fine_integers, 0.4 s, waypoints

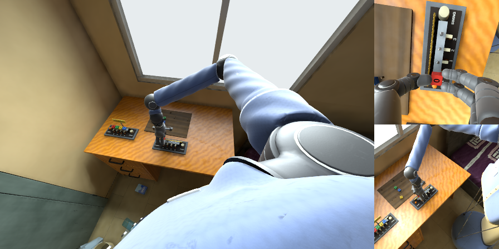R 630 -125 839, -1 0 -100, -80 60 1, 19, tips 0 -21 158, 15 20 160, -15 20 160. Base. Head -30 53. Camera 122 -43 1665, 52 -30 -80, -50 -87 0
62972,-12463,83896,14017,-28023,-30,1860,0,-2111,15790,1517,1997,15951,-1517,2001,15971,0,0,0,-5195,9196

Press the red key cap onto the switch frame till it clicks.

62968,-12418,83066,14171,-28022,-125,327,0,-1569,15596,1517,1532,15771,-1517,1533,15795,3,-3,0,-5193,9193
